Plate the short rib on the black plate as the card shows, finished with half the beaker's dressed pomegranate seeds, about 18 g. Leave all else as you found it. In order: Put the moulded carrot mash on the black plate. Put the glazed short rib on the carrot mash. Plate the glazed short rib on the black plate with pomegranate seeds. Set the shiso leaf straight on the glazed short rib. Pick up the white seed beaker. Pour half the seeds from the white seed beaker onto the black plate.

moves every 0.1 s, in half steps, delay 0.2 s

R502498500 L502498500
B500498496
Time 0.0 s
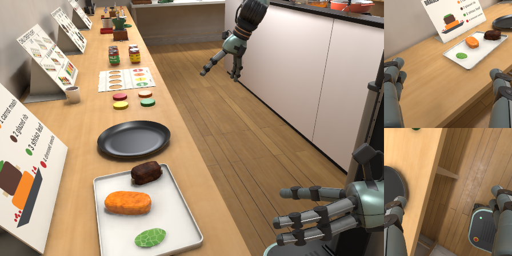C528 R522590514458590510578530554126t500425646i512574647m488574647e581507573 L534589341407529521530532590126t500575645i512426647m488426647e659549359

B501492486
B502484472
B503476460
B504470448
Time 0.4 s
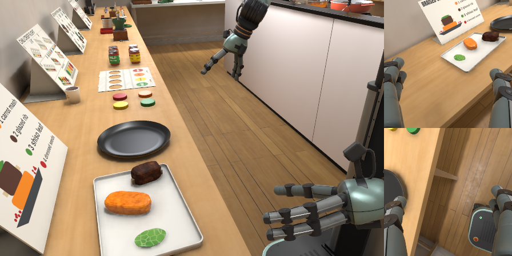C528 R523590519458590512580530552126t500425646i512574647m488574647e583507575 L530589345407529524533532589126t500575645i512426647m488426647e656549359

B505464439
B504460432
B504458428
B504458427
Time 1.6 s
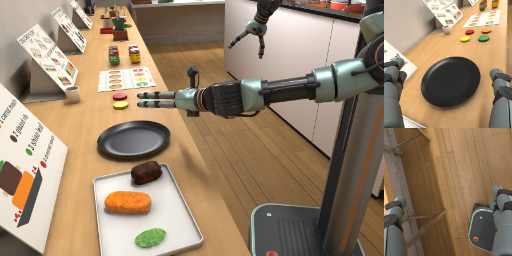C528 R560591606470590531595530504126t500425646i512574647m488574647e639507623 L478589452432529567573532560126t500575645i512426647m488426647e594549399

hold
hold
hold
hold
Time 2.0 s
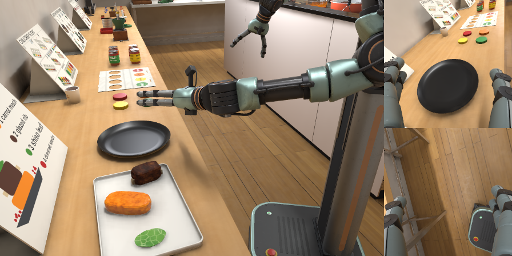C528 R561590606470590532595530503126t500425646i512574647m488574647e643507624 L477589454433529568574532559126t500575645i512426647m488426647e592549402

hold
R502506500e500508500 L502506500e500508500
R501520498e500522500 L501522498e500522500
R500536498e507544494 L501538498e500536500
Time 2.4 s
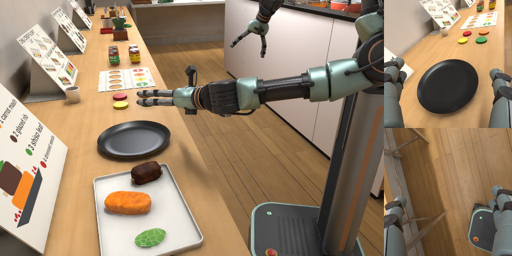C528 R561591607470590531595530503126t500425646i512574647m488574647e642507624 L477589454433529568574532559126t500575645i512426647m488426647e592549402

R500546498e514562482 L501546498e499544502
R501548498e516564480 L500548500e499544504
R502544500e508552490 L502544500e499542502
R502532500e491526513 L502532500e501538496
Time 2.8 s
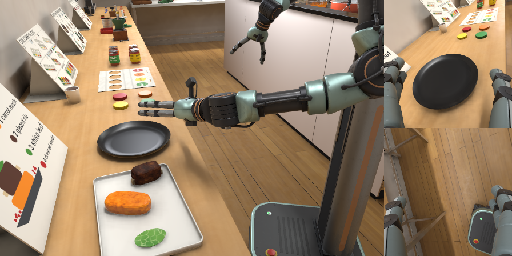C528 R561599607470590531595530503126t500425646i512574647m488574647e644516622 L477598454433529568574532559126t500575645i512426647m488426647e592556402

R502516500e476498529 L502516500e502526491
hold
hold
R502498500
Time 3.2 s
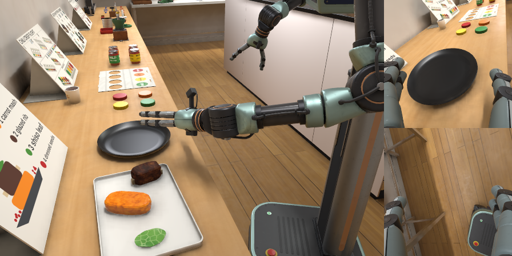C528 R561606607470590532595530503126t500425646i512574647m488574647e643522624 L478604454433529568574532559126t500575645i512426647m488426647e592564402

hold
L501498498t500497500i500503500m500503500
L500500490500496498500t500489500i500511500m500511500
L497502478499492496500t500488500i500512500m500512500
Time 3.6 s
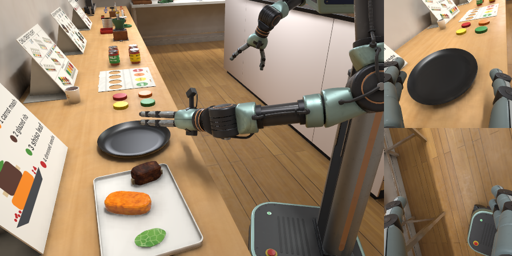C528 R561605607470590531595530503126t500425646i512574647m488574647e642522624 L478604454433529568574532559126t500575645i512426647m488426647e592564402

L494504460500486494500t500489500i500511500m500511500
L494506444502480491500t500492500i500511500m500511500
L492508428501474487500t500494500i500511500m500511500
L487508415500468484500t500495500i500511500m500511500
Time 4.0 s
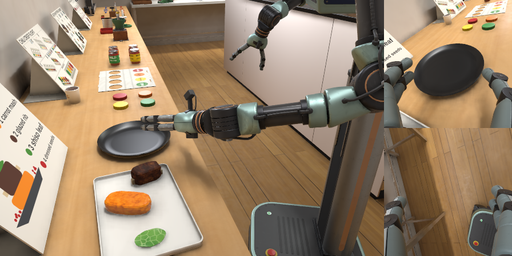C528 R561605607470590531595530503126t500425646i512574647m488574647e642522624 L476605447429532562570529565106t500562646i512439647m488439647e593563399

L486510411500466484500t500494500i500510500m500510500
L486510417501466485500t500493500i500504500m500504500
L487510423501468485500t500492500i500504500m500504500
L488508427501470485500t500496500i500501500m500501500
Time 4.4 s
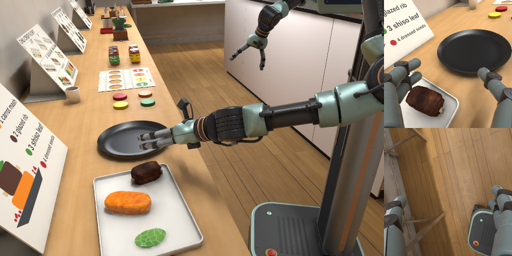C528 R561605607470590532595530503126t500425646i512574647m488574647e642522624 L473607429420541545556521580086t500555646i512452647m488452647e593557390

L489508429501472487500t500496500i500507500m500507500
L489508431499472488500t500499500i500502500m500502500
L488508427499472486500t500497500
L487510423501470485500t500491499i500506499m500506499
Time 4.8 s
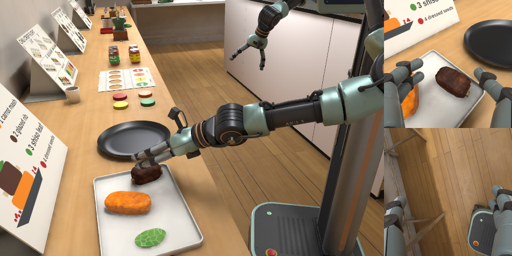C528 R561605607470590531595530503126t500425646i512574647m488574647e642522624 L470609415417548530542517589078t500550646i512454647m488454647e592553385

L485510421501468485500t500499500i500499500m500499500
L488508433501472487500t500500499
L492504451500480492500t500503500
L496502466500488494500t500501500
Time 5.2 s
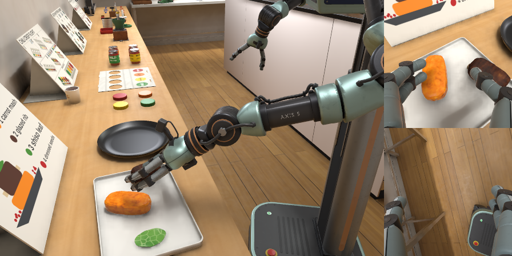C528 R561605606470590532595530503126t500425646i512574647m488574647e642522624 L467612396419558509520513597069t500544646i512458647m488458647e589549381

L498502482501492498500
L500500494500496500500
hold
L502498500
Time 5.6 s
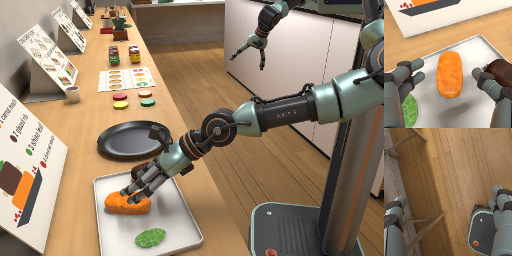C528 R561605606470590532595530503126t500425646i512574647m488574647e642522624 L466613389421561503512512599074t500546646i512456647m488456647e586548380

hold
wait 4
L492506502
L483516504500500498500
L480526503
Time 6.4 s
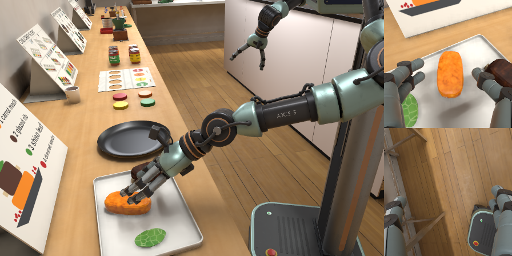C528 R561605606470590532595530503126t500425646i512574647m488574647e642522624 L466613389421561502512512598074t500546646i512456647m488456647e586548381

L484534502
L488536503
L492532502
L496524501
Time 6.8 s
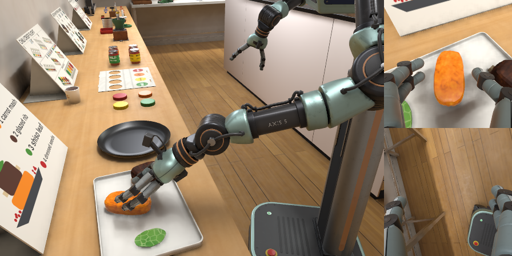C528 R561605607470590531595530503126t500425646i512574647m488574647e642522624 L462618390421562502513512598074t500546646i512456647m488456647e583554387

L498520500
L498512500
hold
hold
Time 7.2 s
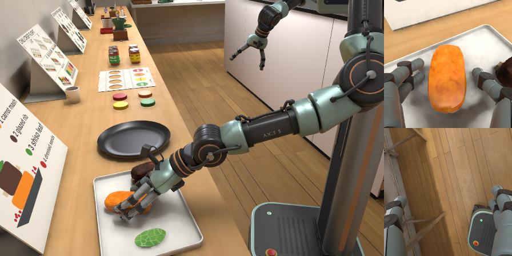C528 R561605607470590532595530503126t500425646i512574647m488574647e642522624 L460625390421561503512512598074t500546646i512456647m488456647e580558392

Lt500496500i500504500m500504500
Lt500488500i500512500m500512500
hold
Lt500488500i500512500m500512500
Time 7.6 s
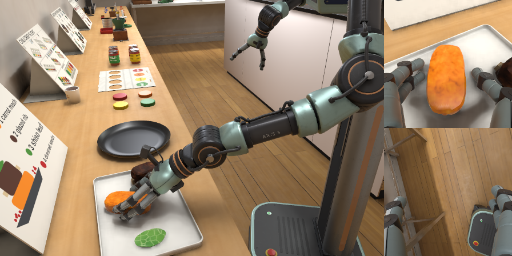C528 R561605607470590531595530503126t500425646i512574647m488574647e642522624 L460625390421561503513512599071t500545646i512457647m488457647e579558392

Lt500488500i500512500m500512500
Lt500498499i500502499m500503499
Lt500495499i500504499m500506499
Lt500494499i500505499m500506499
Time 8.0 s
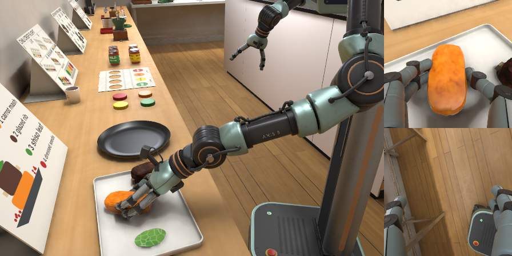C528 R561605607470590531595530503126t500425646i512574647m488574647e642522624 L460625390421561502513512598049t500533646i512469647m488467647e579558392

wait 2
Lm500506499
L502498500
L504482499m500506499
L506464500
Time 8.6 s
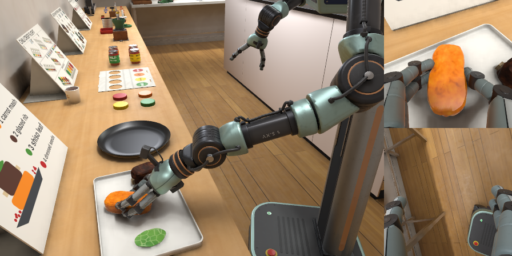C528 R561605607470590531595530503126t500425646i512574647m488574647e642522624 L460625390421561502512513598043t500530646i512471647m488469647e579558392

L505442505t500495499
L505430513i500503499m500505499
L502430533500502502500
L499442554i500503499
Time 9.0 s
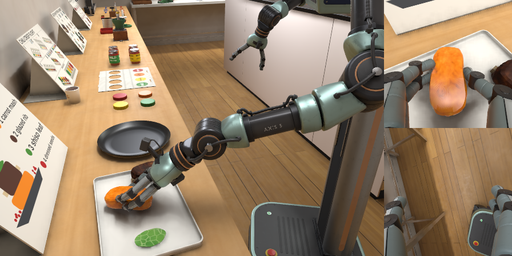C528 R561605606470590532595530503126t500425646i512574647m488574647e642522624 L461618390421562502512512598042t500530646i512472647m488470647e582555388

L493464580500504500500
L489482604500506500500
L486492611500506500500
L485496615500506500500
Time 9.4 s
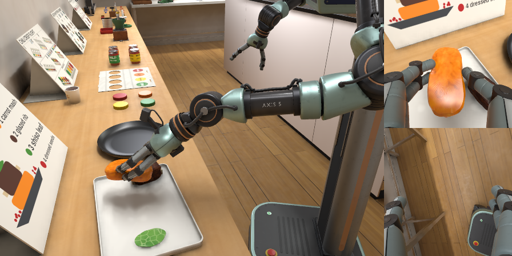C528 R561605606470590532595530503126t500425646i512574647m488574647e642522624 L460607402421561504514512598041t500530646i512473646m488471647e583554387

L485500615500506500500
L486500617500506500500
L487498614502506500500
L487498613502506500500
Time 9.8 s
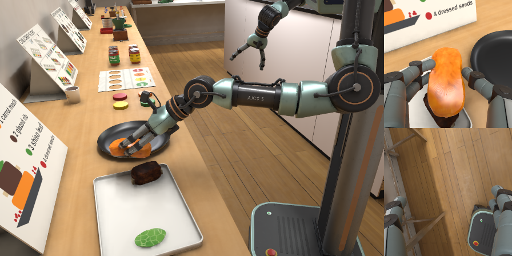C528 R561605607470590532595530503126t500425646i512574647m488574647e642522624 L457606424421562506518512598041t500530646i512473646m488471647e581567407

L486500611500506502500
L487504606500506502500
L490514585500504500500
L493526564500504500500
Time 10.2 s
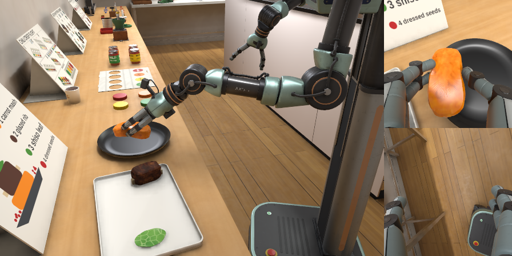C528 R561605607470590532595530503126t500425646i512574647m488574647e642522624 L453607452422561510522512597041t500530646i512473646m488471647e577573432

L498532533
L501528512
L502516500
hold
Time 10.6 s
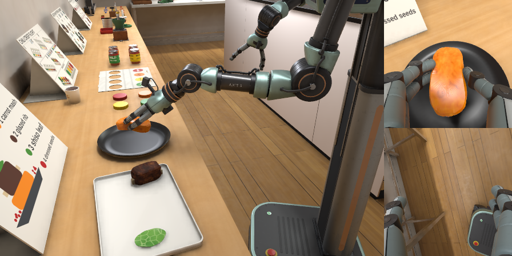C528 R561606607470590531595530503126t500425646i512574647m488574647e642522624 L451612467422561512525513596041t500530646i512473646m488471647e575573445

hold
hold
hold
hold
hold
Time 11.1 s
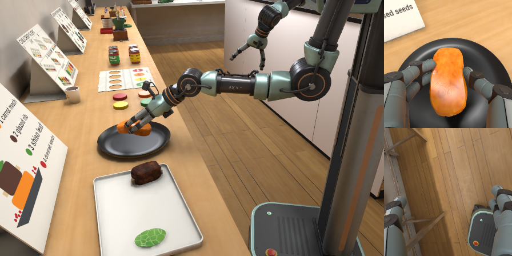C528 R561606607470590531595530503126t500425646i512574647m488574647e642522624 L451614468422561512525512596041t500530646i512473646m488471647e575573445

L503496495
hold
L501498498
hold
L501500498
L501512498
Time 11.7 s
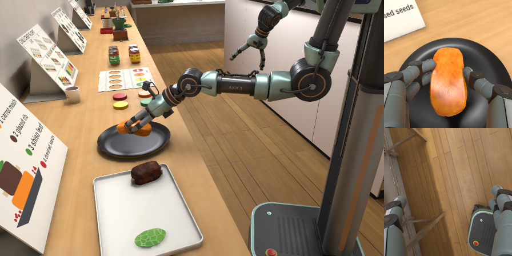C528 R561606607470590531595530503126t500425646i512574647m488574647e642522624 L451614467422561512525512596041t500530646i512473646m488471647e575573445

L500528500
L500532500
L500528498
L501524498
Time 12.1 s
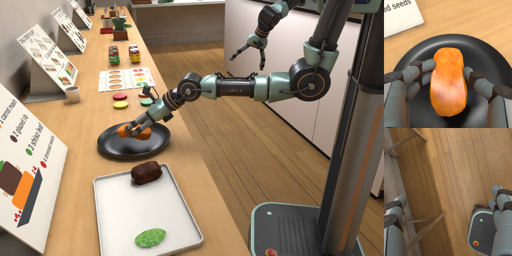C528 R561606607470590531595530503126t500425646i512574647m488574647e642522624 L451619467422561512525512596041t500530646i512473646m488471647e575573445

L502518500
L502510500
hold
L503500497
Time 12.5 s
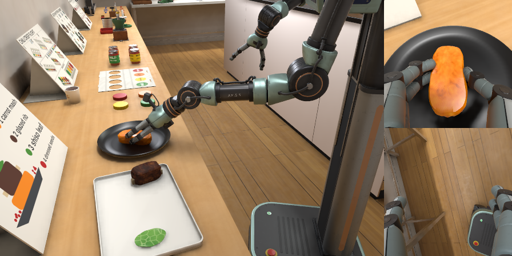C528 R561606607470590531595530503126t500425646i512574647m488574647e642522624 L451623467422561512525512596041t500530646i512473646m488471647e573572445

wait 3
Lt500497499i500501500m500503499
Lt500504500i500494501m500497500
Lt500511500i500487501m500489500
Lt500512500i500486500m500487500
Lt500511500i500489500m500489500
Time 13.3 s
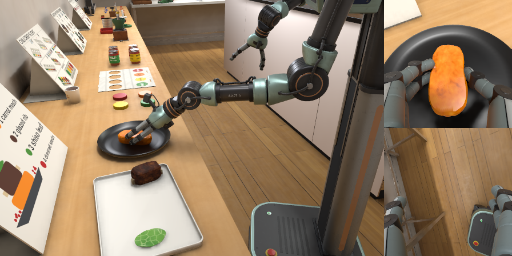C528 R561606607470590531595530503126t500425646i512574647m488574647e642522624 L451624467422561512525512596043t500531646i512472646m488470647e573572445

Lt500506500m500494500
Lt500502500m500498500
Li500499500
hold
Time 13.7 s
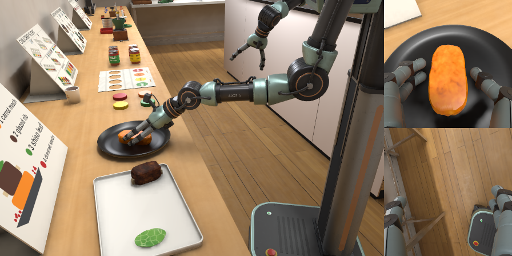C528 R561606607470590531595530503126t500425646i512574647m488574647e642522624 L451624467422561512525512596069t500544646i512458647m488458647e573572445

hold
L504484499
L509466496
L517448492502496501500
L522436482502492501500t500496500i500503500m500503500
L528442462502482501500t500497500i500502500m500502500
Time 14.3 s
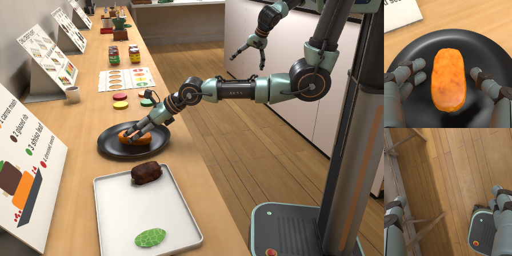C528 R561606607470590531595530503126t500425646i512574647m488574647e642522624 L452619467422561512525512596069t500544646i512458647m488458647e575573445

L533454440502472501500t500497500i500503500m500503500
L537470423502462501500t500497500m500502500
L538486412504454501500t500495499i500504499m500504499
L540492402504448501500t500499500i500501500m500501500
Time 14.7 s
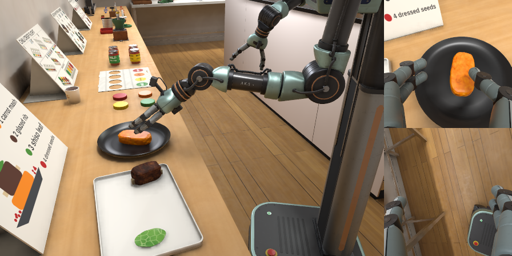C528 R561606607470590531595530503126t500425646i512574647m488574647e642522624 L459608457420560501509510599064t500541646i512460647m488460647e583574443

L539492400504448501500t500501500
L536494411502452501500i500499500
L532496420502458501500
L527504434502464501500
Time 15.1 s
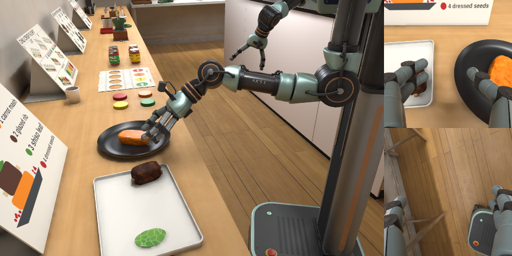C528 R561605607470590531595530503126t500425646i512574647m488574647e642522624 L467606436425560473472507596061t500539645i512461647m488461647e589574437

L520512446500472502500
L512520466500482500500
L506522484500492500500
L503514495
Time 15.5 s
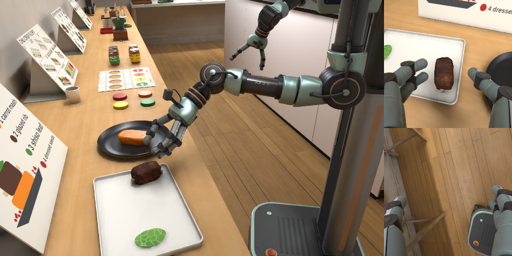C528 R561605607470590531595530503126t500425646i512574647m488574647e642522624 L472608422433560457449505586062t500540646i512461647m488461647e590574432

L503506497
hold
hold
L493504496497498497500
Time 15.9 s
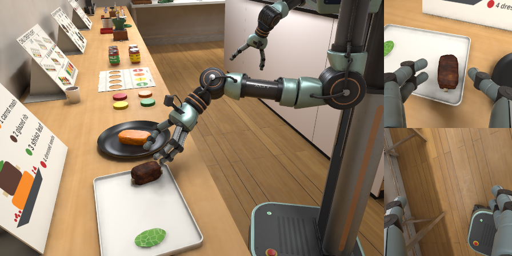C528 R561606607470590531595530503126t500425646i512574647m488574647e642522624 L473611421434560456448505585062t500540646i512461647m488461647e590574432

L485512491493498496500t500496500i500503500m500503500
L483526490493500496500t500498500i500502500m500502500
L483538490t500496500i500503500m500503500
L487538489t500501500i500501500m500501500
